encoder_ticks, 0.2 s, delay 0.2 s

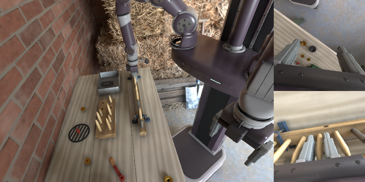R joints 51 45 28 114 0 -6 -24, 234 -406 78, 0 0 -100, 46 89 0, 26. L joints 12 1 30 122 0 26 -12, 322 245 275, 0 0 -100, 0 100 0, 94. Torso joints 806. Base. Camera 624 290 684, -37 -65 -67, -83 56 -9
2633,2559,2367,3340,2051,1974,1773,26,2188,2061,2393,3438,2047,2348,1908,94,806,0,0,2048

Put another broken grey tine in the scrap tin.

2640,2553,2370,3349,2045,1971,1773,27,2188,2061,2393,3438,2048,2347,1908,94,806,0,0,2048
